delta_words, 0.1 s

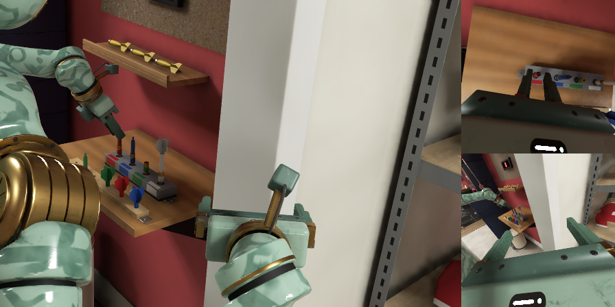R 61 352 644, 1 17 99, 100 0 -1, 110. L -236 522 1297, 44 84 32, 60 0 -80, 23. Base. Camera 616, 4 39 92, 100 -9 0

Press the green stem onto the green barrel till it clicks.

R right 0 L left 24 up 7 near 21 tipaway 0 open 1 B500500500
